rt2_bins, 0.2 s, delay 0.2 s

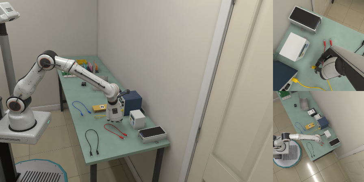R 679 148 81, -7 76 -65, 28 -61 -74, 0, tips 23 64 174, 27 86 177, 9 65 89, -14 61 80, -30 55 76. Base. Camera 762 -1201 962, 3 90 -44, 100 1 9

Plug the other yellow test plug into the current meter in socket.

0 136 125 126 153 139 132 255 128 128 128 128 128 128 128 128 128 128 128 128 128 128 128 128 128 128
